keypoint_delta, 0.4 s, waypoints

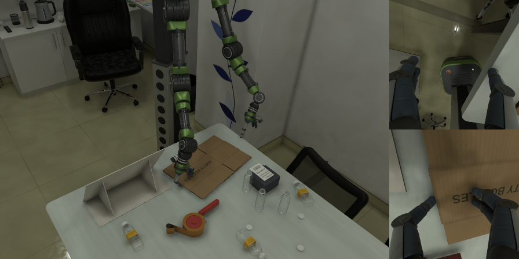R -22 1356 1263, 14 98 15, 66 -21 73, 66, tips 0 -43 145, 12 41 147, -12 41 147. L 386 1367 1716, 0 100 0, -67 0 -74, 126, tips 0 75 146, 12 -74 147, -12 -74 147. Base. Camera 2131, 1 62 78, 100 -2 0

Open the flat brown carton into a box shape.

R536502540512500514504492506t500501500i500501500m500501500 L500501499501499499499500501t500500499i500501500m500500500 B500500500
